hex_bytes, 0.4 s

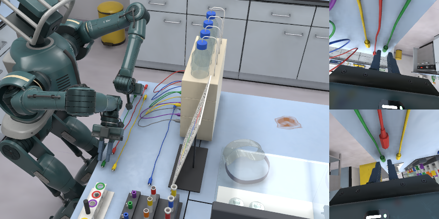R -227 1018 952, -14 70 -70, 98 -1 -21, 19. L -137 1017 1366, 15 71 69, -98 -1 21, 19. Base. Camera 1048, 0 64 77, 100 0 0

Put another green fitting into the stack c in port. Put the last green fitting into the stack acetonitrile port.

88D7FA88B8167FB812D368917FC897800800800D36800800800
